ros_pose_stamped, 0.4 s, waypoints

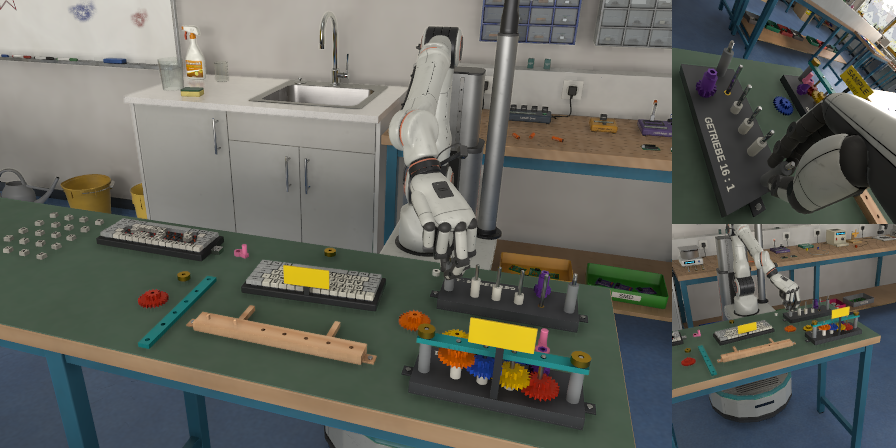R 477 124 930, 3 3 -100, 76 64 4, 8, tips 21 51 177, 34 79 178, 9 81 178, -15 61 80, -31 60 72. Base. Camera 1560 249 1513, -86 -30 -41, -32 95 0
pose: {position: {x: 0.4767, y: 0.1240, z: 0.9300}, orientation: {x: 0.422, y: 0.907, z: 0.020, w: 0.009}}
gripper: {position: 0.0077}
thumb: {thumb_x: 0.0211, thumb_y: 0.0511, thumb_z: 0.1765}
index: {index_x: 0.0343, index_y: 0.0792, index_z: 0.1784}
middle: {middle_x: 0.0090, middle_y: 0.0810, middle_z: 0.1776}
ring: {ring_x: -0.0147, ring_y: 0.0607, ring_z: 0.0797}
little: {little_x: -0.0312, little_y: 0.0596, little_z: 0.0723}
base: {forward: 0.0000, left: 0.0000, turn_left: 0.000}

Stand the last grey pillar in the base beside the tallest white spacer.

pose: {position: {x: 0.4766, y: 0.1236, z: 0.9229}, orientation: {x: 0.422, y: 0.906, z: 0.021, w: 0.010}}
gripper: {position: 0.0084}
thumb: {thumb_x: 0.0211, thumb_y: 0.0500, thumb_z: 0.1765}
index: {index_x: 0.0343, index_y: 0.0803, index_z: 0.1785}
middle: {middle_x: 0.0090, middle_y: 0.0821, middle_z: 0.1776}
ring: {ring_x: -0.0142, ring_y: 0.0606, ring_z: 0.0800}
little: {little_x: -0.0305, little_y: 0.0596, little_z: 0.0723}
base: {forward: -0.0001, left: -0.0002, turn_left: 0.000}
